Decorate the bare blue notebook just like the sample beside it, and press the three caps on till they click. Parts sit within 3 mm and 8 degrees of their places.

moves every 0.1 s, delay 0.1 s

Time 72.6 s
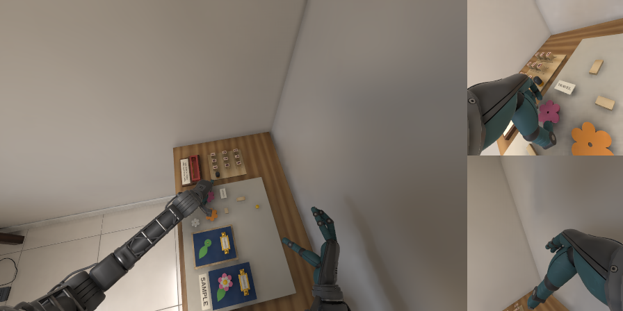C560 R545638276455538581566453559096t515488623i521606624m504606625r487607622e549629133 L470715321501600499468499405031t516485607i516422608m506456574r490460566e403644234

hold
hold
L500507500
L499513500
L500511500
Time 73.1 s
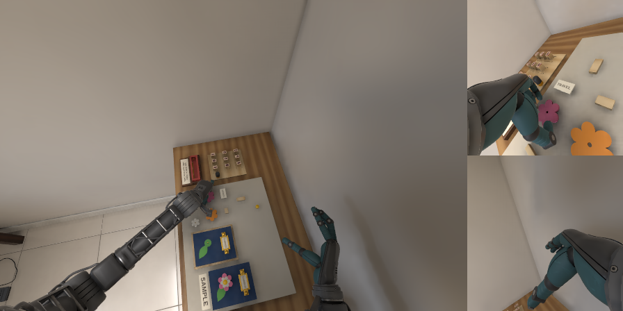C560 R545638276455538581566453559096t515488623i521606624m504606625r487607622e549629133 L470716321501600499468499405031t516485607i516422608m506456574r490460566e403644233

L500504500
hold
hold
Lt501495499i501505500
hold
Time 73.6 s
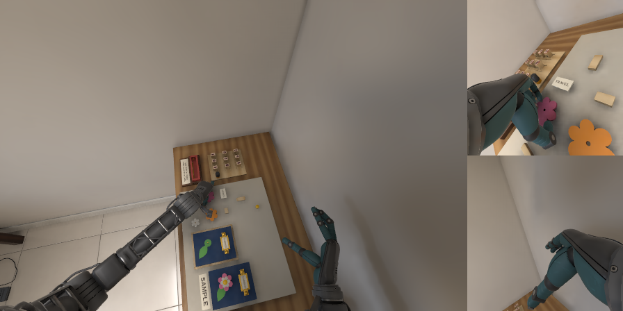C560 R545638276455538581566453559096t515488623i521606624m504606625r487607622e549629133 L470718321501600499468500405031t516485607i516422608m506456574r490460566e404645234

Li500505500
Lt500497500i500502500
Lt499499499i500502499
Lt500497499i501504499m501500497r500500497
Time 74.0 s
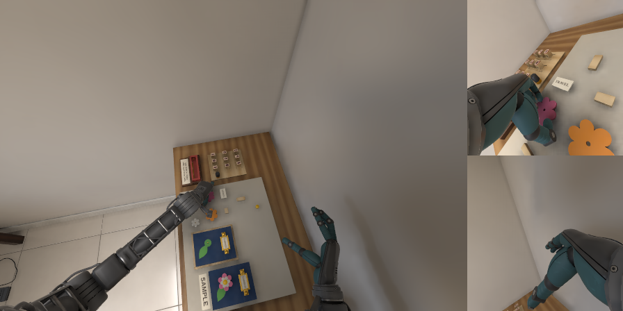C560 R545638276455538581566453559096t515488623i521606624m504606625r487607622e549629133 L470718321501600499468500405025t517481607i516425608m506456574r490460566e404645234

Lt500497499
Lm500500497r500500497
Lt500496499i500504499m500500497r500500497
Lm500500497
